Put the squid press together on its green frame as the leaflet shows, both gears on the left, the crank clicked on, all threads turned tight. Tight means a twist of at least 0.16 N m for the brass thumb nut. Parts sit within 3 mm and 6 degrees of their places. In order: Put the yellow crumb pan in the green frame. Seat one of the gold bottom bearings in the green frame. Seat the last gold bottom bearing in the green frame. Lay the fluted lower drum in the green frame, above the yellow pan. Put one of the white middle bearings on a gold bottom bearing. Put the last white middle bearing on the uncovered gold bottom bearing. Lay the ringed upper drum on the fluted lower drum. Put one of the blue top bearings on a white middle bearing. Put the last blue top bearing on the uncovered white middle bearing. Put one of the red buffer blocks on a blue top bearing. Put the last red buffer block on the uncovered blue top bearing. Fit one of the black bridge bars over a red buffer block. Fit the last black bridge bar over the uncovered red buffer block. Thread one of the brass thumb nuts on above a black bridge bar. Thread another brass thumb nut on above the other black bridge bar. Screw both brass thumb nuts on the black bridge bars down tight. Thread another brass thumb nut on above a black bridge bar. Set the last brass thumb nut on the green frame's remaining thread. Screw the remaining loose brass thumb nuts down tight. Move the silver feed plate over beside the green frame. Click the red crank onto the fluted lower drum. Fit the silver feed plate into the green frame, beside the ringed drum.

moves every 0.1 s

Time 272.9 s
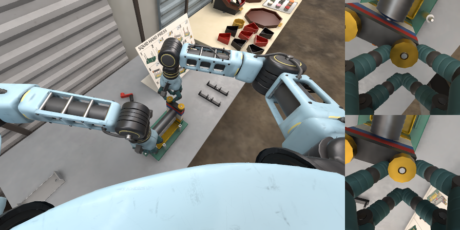C562 R499623341500600500406500533021t518481630i519518631m481504630r481495630e571567316 L478623283499600500598501481021t519520630i519483631m481495630r481505630e404553284

R501499498500508500500i498462477 Li504539476
R501499498500507500500i498462476 Li504539476
R501499498500507500500i498462476 Li504539476
R500499499500499500500i498462476 L500500499500500500500i505539476
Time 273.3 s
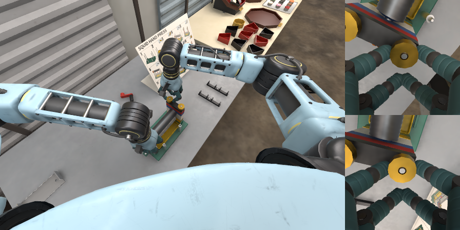C562 R499623341500600500408500540021t518481630i519519631m481504630r481495630e572567315 L478623283499600500598501482021t519520630i519483631m481495630r481505630e403553283

Ri498462476 Li505539476
Ri498462476 Li505539476
Ri498462476 Li505539476
Ri498462476 Li505539476
Rt500513495i498477489m500480488r500520488 Lt499485495i503524489m500520488r500480488
Rt500501499i500498499m500498499r500502499 Lt500499499i500502499m500502499r500498499
Rt500498500i500502500m500502500r500498500 Lt500502500i500498500m500498500r500502500
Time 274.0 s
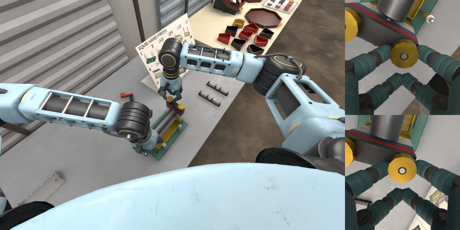C562 R499623341500600500407500536022t518481630i519519631m481505630r481494630e572567316 L478623283499600500598501482023t519521631i519482631m481494630r481505630e404553284

Rt500496500i500504500m500504500r500496500 Lt500504500i500496500m500496500r500504500
Rt500491501i500509500m500513500r500487500 Lt500509500i500491500m500487500r500513500
Rt501487501i500512500m500520501r500481501 Lt500512500i500488499m500481500r500520500
Rt501492501i500507500r500482501 Lt500507501i500492500m500482501
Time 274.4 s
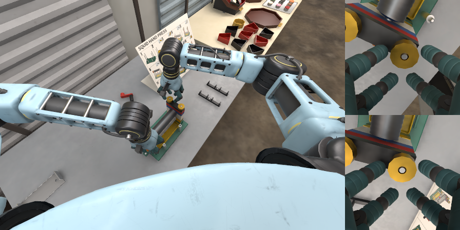C562 R499623341500600500407500537034t518474630i519525631m481512630r481487631e572567316 L478623283499600500598501482034t519527631i519477631m481487630r481512631e404553284

Rt501500500i500501500m500512500r500488500 Lt500499500i500497500r500512500
Rt500504500
hold
R500496499 L500495498i500501500
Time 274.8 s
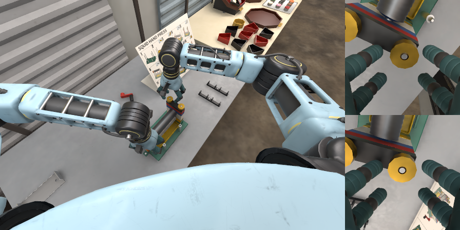C562 R499623341500600500407500537041t519472631i519529631m481527631r481472631e572567316 L478623283499600500598501481042t519529631i519471631m481473631r481527631e404553284

R500487499 L500485498
R503482505t500499500m500501500r500499500 L495472501500499500500t500499500i500503499m500504499r500497499
R509482517 L487459508499498501500t500492498i500513497m500513496r500488497
R516492532i500501500m500501500 L473460519498495503500t500498500i500504500m500504499r500497500
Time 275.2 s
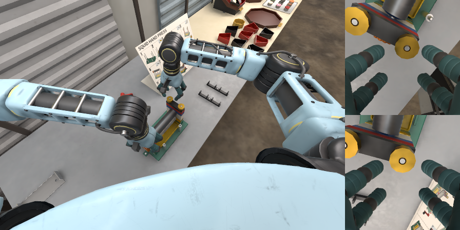C562 R500619343500600500407500537040t519472631i519528631m481528631r481472631e572565316 L476616284499600500598501482036t519527630i519475630m481476630r481525630e401549282

R523507545 L455477532497493504500t500489498i500516496m500516496r500484496
R524518548 L441499542497490505500t500500501i500500501m500499501r500500501
R521523541 L433517548497489506500t500493499i500510498m500509498r500490498
R515520529 L431530548496488507500t500502501i500494502m500493502r500506502
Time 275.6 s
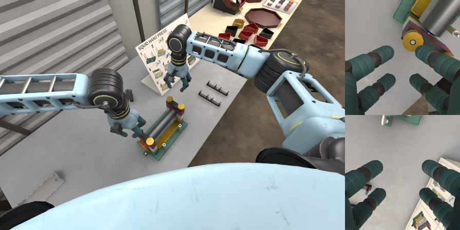C562 R507623358500600499407500537041t519471631i519529631m481528631r481472631e572566316 L460612296495600496600504492022t519521630i519483629m481484629r481517629e391547273

R509512515 L432538546497487508500t500501501m500494502
L434545545497487509500t500501501i500495502m500494502r500506502
L436549544498487509500
L439554542498487508500i500503500m500502500r500498500e507517507
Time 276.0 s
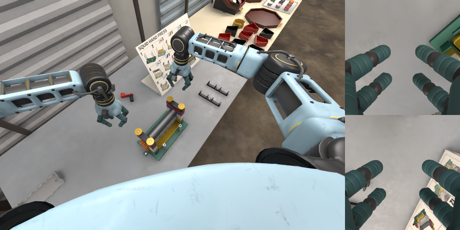C562 R509626362500600500407500537041t519471631i519529631m481528631r481472631e571566316 L439626312488599490599512506025t519521631i519479631m481479631r481521631e389552270

L442557540499489508500t500491497i500515495m500515495r500485495
L449557535500490507500t500497500i500506499m500505499r500495499
L459551527500493506500t500488496i500518493m500518493r500482493
L471540518501495505500t500503502i500493503m500494503r500507503
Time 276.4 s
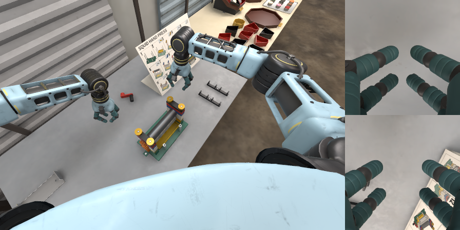C562 R509626361500600500407500537041t519471631i519529631m481528631r481472631e572566316 L422644323483597485597519517010t519515629i519489628m481488628r481512628e393558273

L484524509i500492503
L493512503i500488504m500489504r500511504
hold
hold
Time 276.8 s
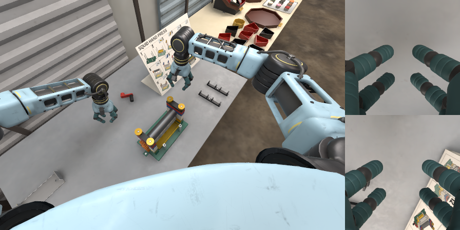C562 R509626361500600500407500537041t519471631i519529631m481528631r481472631e572566316 L418650326481597485596522519020t519518631i519482631m481482631r481518631e395561275

hold
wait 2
L501500499
L502500499
hold
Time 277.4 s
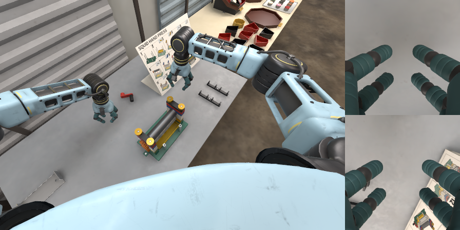C562 R509626361500600500407500537041t519471631i519529631m481528631r481472631e571566316 L418650326481597486596522519021t519519631i519481631m481481631r481519631e395561275

hold
hold
hold
B501500506
B502499516
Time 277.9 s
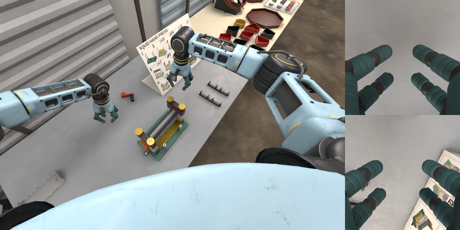C562 R509626362500600500407500537041t519471631i519529631m481528631r481472631e572566315 L418650326480597486596522519021t519519631i519481631m481481631r481519631e395561275

B504498528
B506497540
B508496551
B509496559
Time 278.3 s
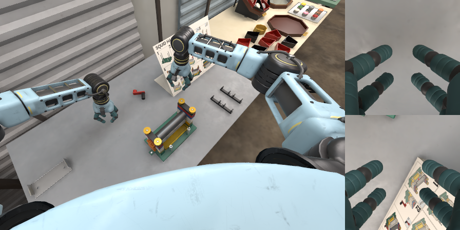C562 R509626362500600500407500537041t519471631i519529631m481528631r481472631e573566314 L418650326480597486596522519021t519519631i519481631m481481631r481519631e396561277

B510496566
B511496571
B512495575
B512495576
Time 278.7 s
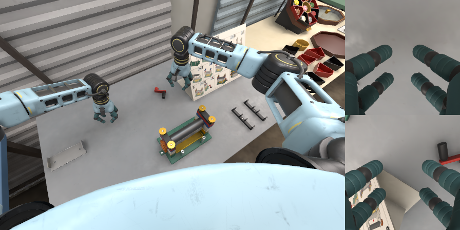C562 R509626361500600500407500537041t519471631i519529631m481528631r481472631e574566313 L418650326481597486596522519021t519519631i519481631m481481631r481519631e396561277

B511495575
B511496571
B510496566
L500499499 B509496559
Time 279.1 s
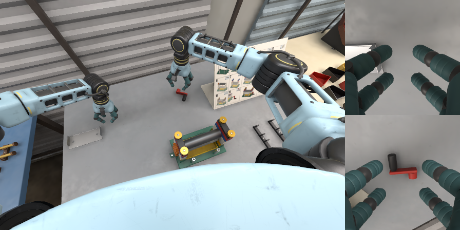C562 R510626361500600500407500537041t519471631i519529631m481528631r481472631e574566313 L418650326481597486596522519021t519519631i519481631m481481631r481519631e396561276

B508497550
B506498540
B504498529
B502498516
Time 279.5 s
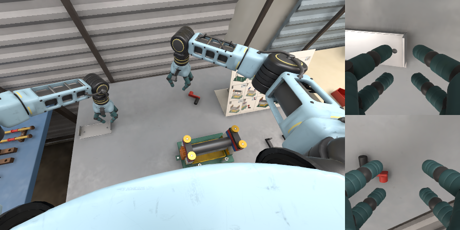C562 R510626361500600500407500537041t519471631i519529631m481528631r481472631e572566315 L418650326481597486596522519021t519519631i519481631m481481631r481519631e395561275

hold
hold
hold
hold
